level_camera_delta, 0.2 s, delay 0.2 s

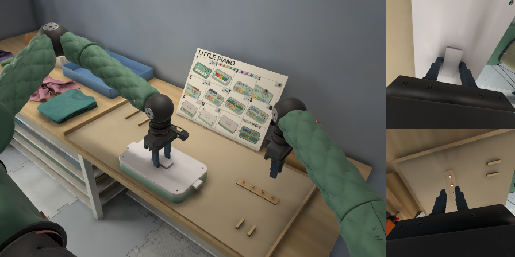R 257 672 703, 0 100 0, -62 0 -78, 22. L -98 736 822, 0 100 0, -62 0 -78, 43. Camera 802, 1 59 81, 100 -1 0

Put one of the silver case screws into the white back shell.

R496501503 L499493501500500500499
